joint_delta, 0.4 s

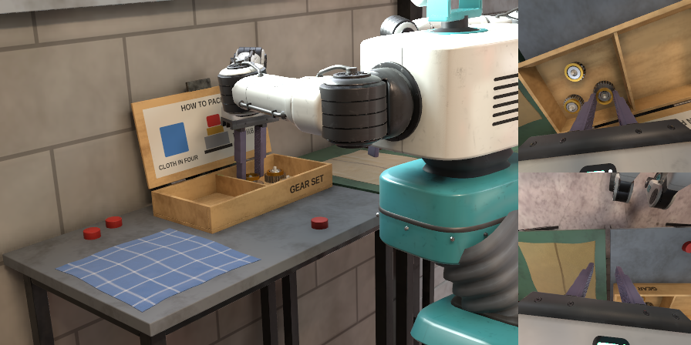R joints 100 51 -90 124 -90 91 -107, 407 -187 103, 18 0 -98, -1 100 0, 52. L joints 89 -2 -84 40 81 -89 42, 621 28 50, 9 0 -100, 0 100 0, 39. Torso joints 294. Base. Camera -669 920 486, 78 -56 -27, -59 -81 -5

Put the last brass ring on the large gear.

L489502498503494509502513 B500500500
